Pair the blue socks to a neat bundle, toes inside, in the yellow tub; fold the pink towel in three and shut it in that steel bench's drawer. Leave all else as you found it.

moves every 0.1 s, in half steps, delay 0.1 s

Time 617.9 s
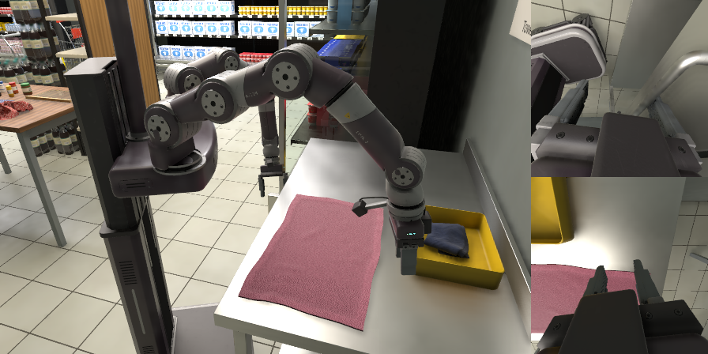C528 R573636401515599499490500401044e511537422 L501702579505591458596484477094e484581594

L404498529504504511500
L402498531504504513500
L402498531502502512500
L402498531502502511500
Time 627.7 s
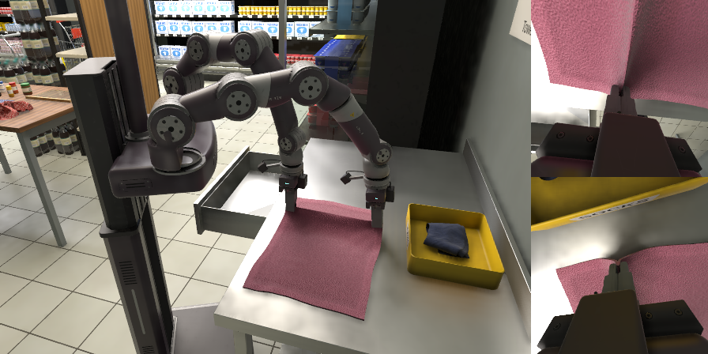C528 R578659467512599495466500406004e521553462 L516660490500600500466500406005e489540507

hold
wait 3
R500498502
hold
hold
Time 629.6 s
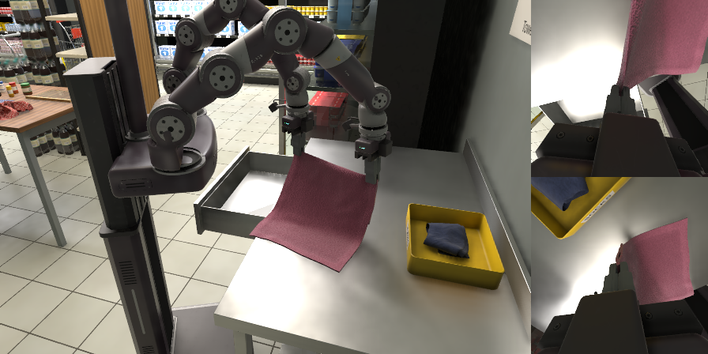C528 R567616469511599500424509435004e506521460 L526617519506600504423508436005e476510529

R464422523509534497500 L525424571507532493500
R464422525509534497500 L525424571507532493500
R463422527509532495500 L525424569507532493500
R462422532509532495500 L528424567506532491500
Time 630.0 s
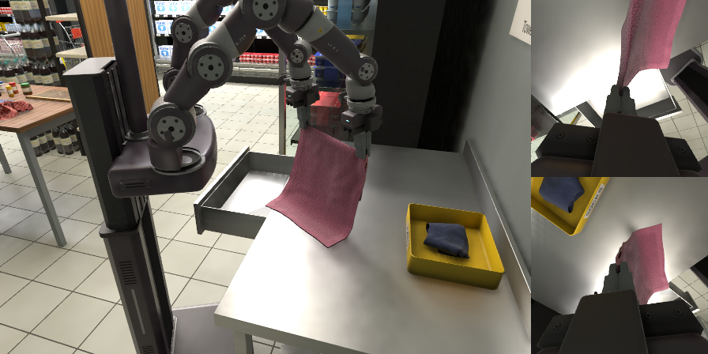C528 R560600475515599504411516457004e494509460 L532600534513599505411514457005e468503538

R461424538507534495500 L530424566506532491500
R460424544507534493500 L530426566506532491500
R460426548507532493500 L530428564504532490500
R467440541505526495500 L524442552504526490500
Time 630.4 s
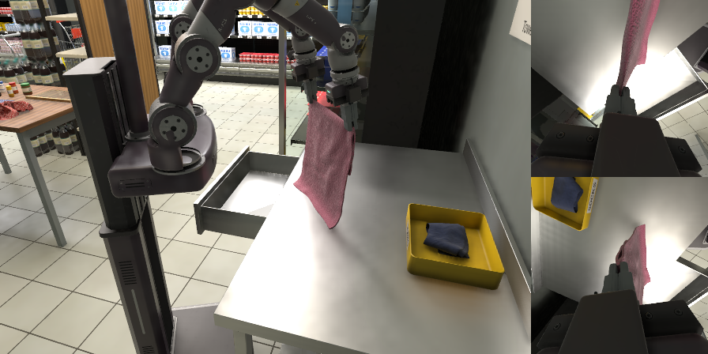C528 R552584485522597504405522479004e480500462 L539584548521598503404521480005e463499544

R475456528503520496500 L518458537503518492500
R488476514 L511478518503510496500
R495492503502504498500 L504492503
hold
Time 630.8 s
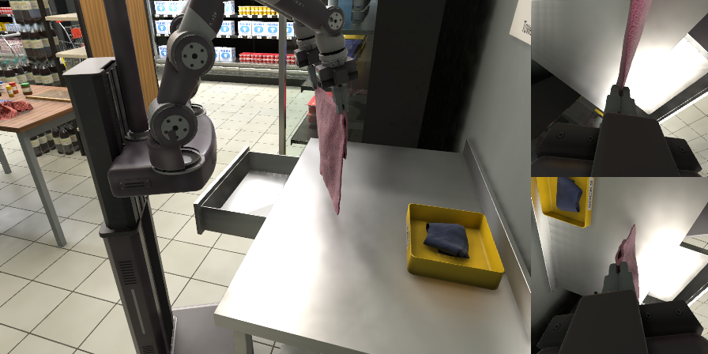C528 R550580488524597503404524486004e476498462 L541580552523597503404524486005e463499546

L496498497
hold
hold
R496498499
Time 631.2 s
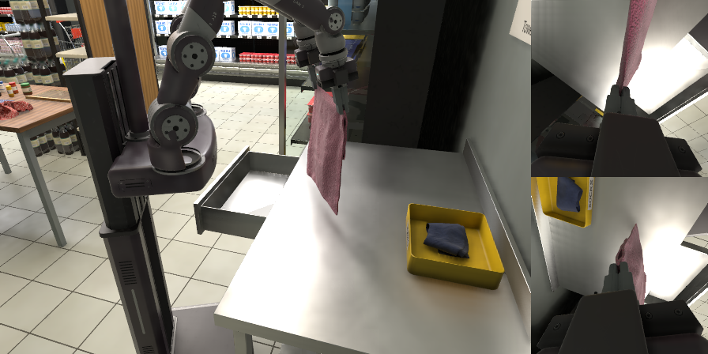C528 R550580487524597504404524486004e476498462 L541580552523597503404524486005e462499546

R496498499 L498498498
hold
L496498497
hold
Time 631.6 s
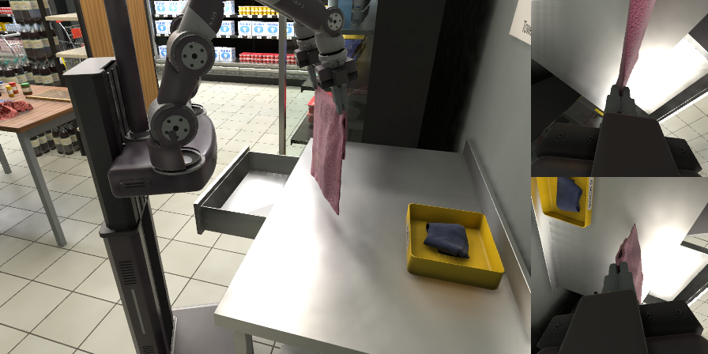C528 R550580487524597504404524486004e476498462 L541580552523597503404524486005e462499546

hold
B499501499
B497505497
B494512493
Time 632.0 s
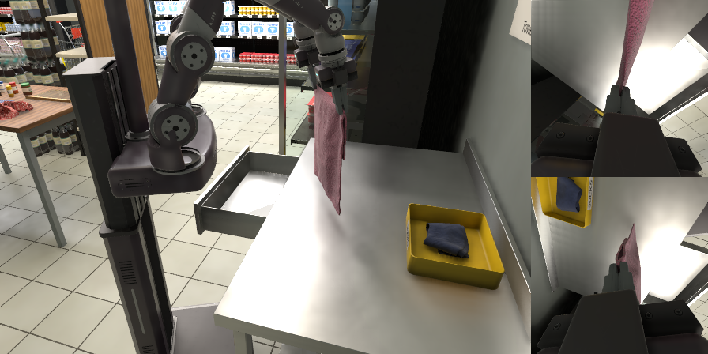C528 R549580487524597504404524486004e475498463 L540580552523597503404524486005e462499546

B489520488
B485528484
B482534480
B479540477
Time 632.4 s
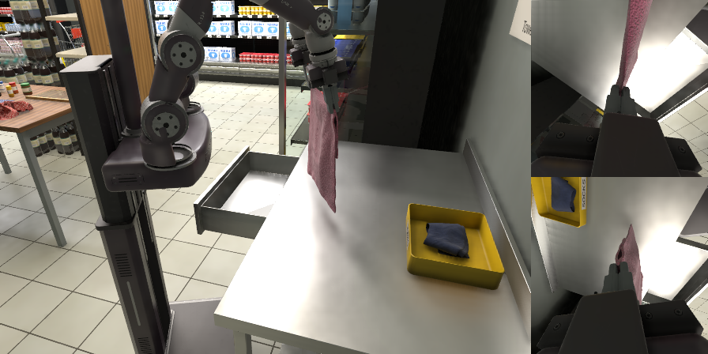C528 R539580493524597502403524492004e465498471 L534580558524597502403524492005e456498555

B476545474
B474550471
B472554468
B470558466
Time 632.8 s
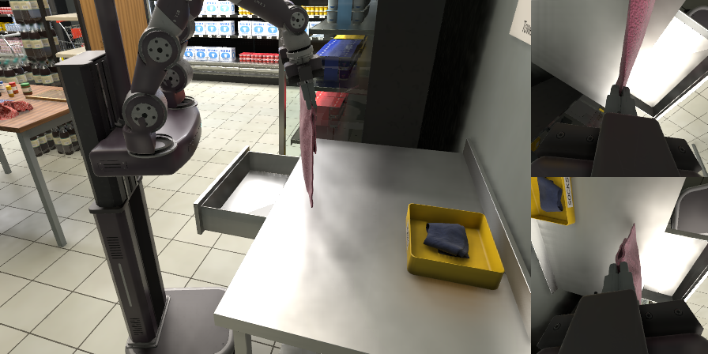C528 R524580503524597500403524501004e449498487 L525580568524597500403524501005e448499572

R496496504 B469560465
B469561464
L498498502500502500500 B469561464
L500500500 B469561464
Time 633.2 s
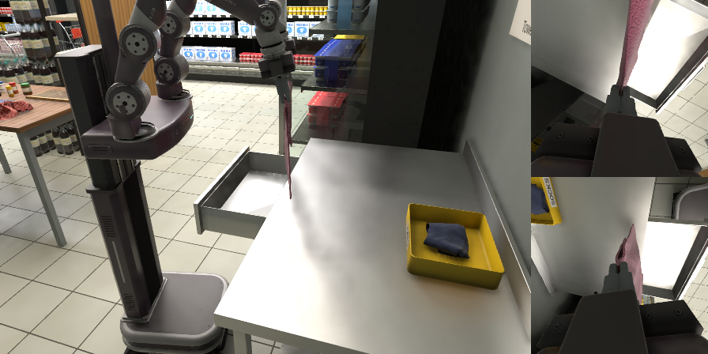C528 R507580518524597497404524512004e431498510 L515580582523597497404524512005e439499594

B469559465
B471557467
B472554469
B474550471
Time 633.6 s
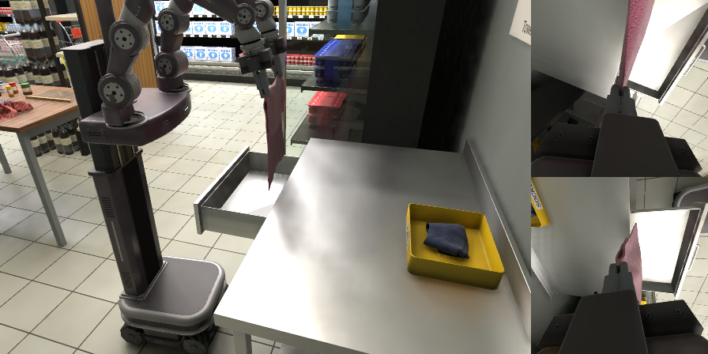C528 R493580532524597495405524521004e417498532 L508580596523597494405524522004e433499615

B476545473
B479540476
B482533480
B486526484
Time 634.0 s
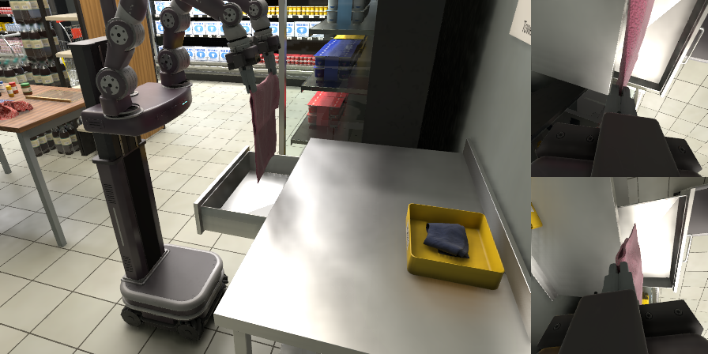C528 R485580542523597493407524527004e408498549 L504580604523597493407524527004e430499631

B490520489
B493513493
hold
hold
